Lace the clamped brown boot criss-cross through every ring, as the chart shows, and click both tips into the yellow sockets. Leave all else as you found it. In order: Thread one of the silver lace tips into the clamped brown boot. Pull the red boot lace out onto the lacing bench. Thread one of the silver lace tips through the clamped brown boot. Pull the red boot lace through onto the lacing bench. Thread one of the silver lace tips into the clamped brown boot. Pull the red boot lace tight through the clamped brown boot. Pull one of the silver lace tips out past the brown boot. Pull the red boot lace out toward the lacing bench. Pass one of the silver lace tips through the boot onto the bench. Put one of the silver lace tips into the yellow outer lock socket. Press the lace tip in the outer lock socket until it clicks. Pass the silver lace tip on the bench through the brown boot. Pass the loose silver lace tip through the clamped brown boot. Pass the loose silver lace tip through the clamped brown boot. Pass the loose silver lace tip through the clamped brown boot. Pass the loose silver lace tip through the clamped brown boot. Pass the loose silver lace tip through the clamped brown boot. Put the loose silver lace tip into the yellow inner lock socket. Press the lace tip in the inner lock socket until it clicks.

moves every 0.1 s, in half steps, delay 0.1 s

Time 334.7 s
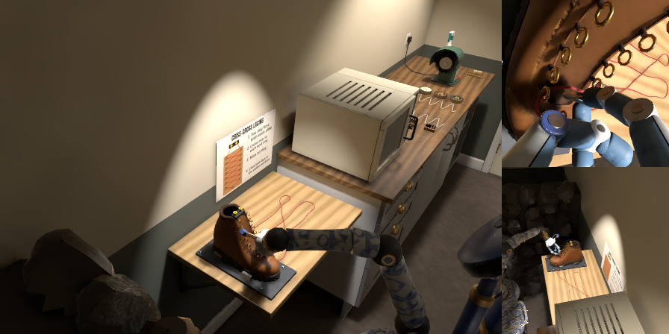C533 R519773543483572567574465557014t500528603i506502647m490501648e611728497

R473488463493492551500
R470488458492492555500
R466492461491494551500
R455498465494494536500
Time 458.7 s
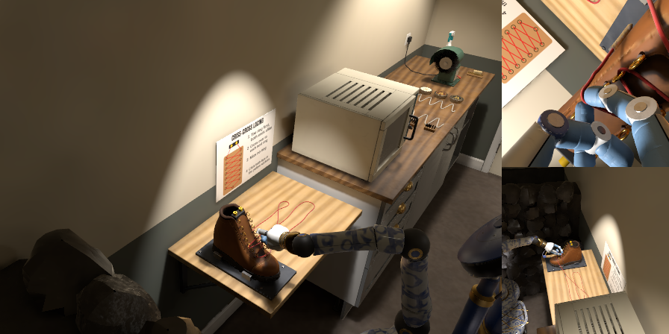C533 R521768554453548574432534435014t500528600i508503647m492504647e630722498

R503498503504506499500
R502498501t500500501
hold
Rt500501502
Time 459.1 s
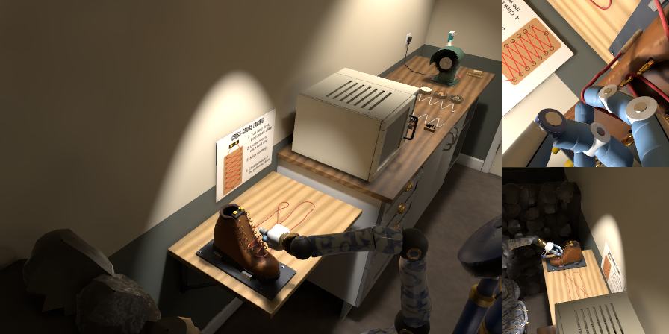C533 R522768555456546577430536439014t500527599i508503647m492504647e629722498

Rt500501502
hold
Rt500499498
Rt500499498
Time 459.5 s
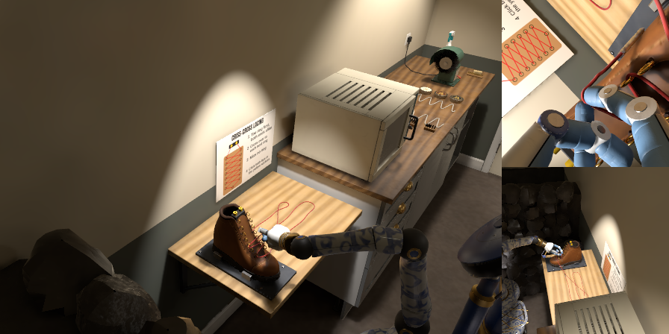C533 R522767555456546577430536439014t500528601i508503647m492504647e629722498

Rt500499498
R500500500
R500500502
R502500510
